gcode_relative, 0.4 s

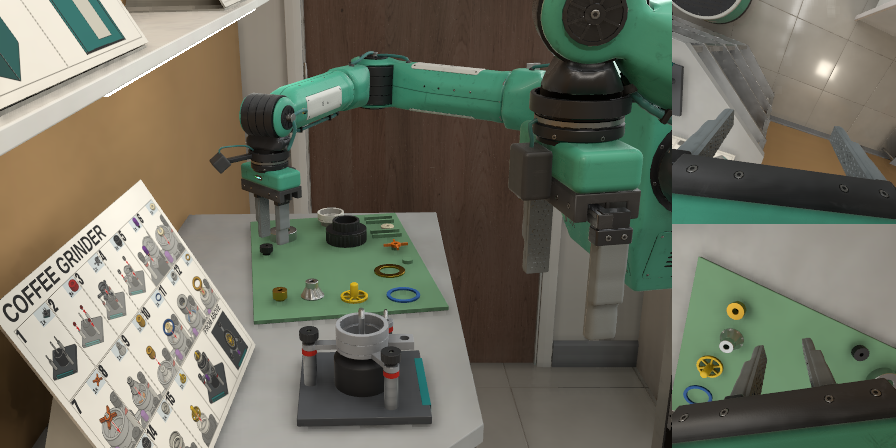R 622 -203 980, 0 0 -100, 55 -83 0, 41. L 430 559 1201, 0 0 -100, 0 100 0, 110. Camera 674 1087 1457, -12 -93 -34, -99 13 -3

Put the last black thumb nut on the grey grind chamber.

T1 G91 G1 X6.8 Y-98.3 Z-18.9 A-0.3 B0.4 C30.8 S41.3
